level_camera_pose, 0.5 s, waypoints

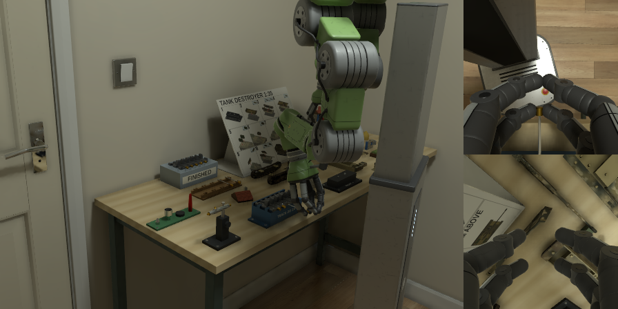R 382 522 1925, 0 100 0, 100 0 -1, 29, tips 18 -22 146, 18 23 147, -18 22 147, -18 -22 147. L 249 596 1267, 28 92 -28, -69 -1 -72, 0, tips 18 8 146, 18 -5 146, -18 -11 147, -18 9 148. Base. Camera 658, 1 33 95, 100 -3 0
R596631731500600500600500499029t500500500i500500500m500500500r500500500 L562649567528592472431499428000t500500500i500500500m500500500r500500500 B500500500

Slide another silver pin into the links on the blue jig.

R596630731500600500600500499029 L561649568t500497499i500505498m500507497r500492497
